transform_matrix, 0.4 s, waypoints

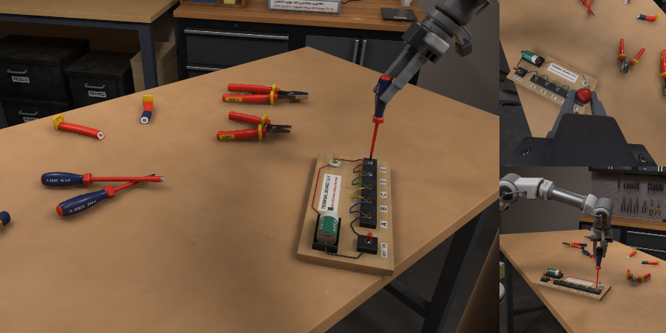R 585 142 196, -15 52 -84, 95 30 2, 27. Camera -281 270 556, 83 13 -54, 17 -99 2
matrix: -0.261 0.954 -0.147 0.585 0.798 0.299 0.524 0.142 0.544 0.020 -0.839 0.196; gripper: 0.027

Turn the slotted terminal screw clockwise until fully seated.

matrix: -0.262 0.954 -0.144 0.580 0.798 0.298 0.524 0.142 0.543 0.023 -0.839 0.195; gripper: 0.000
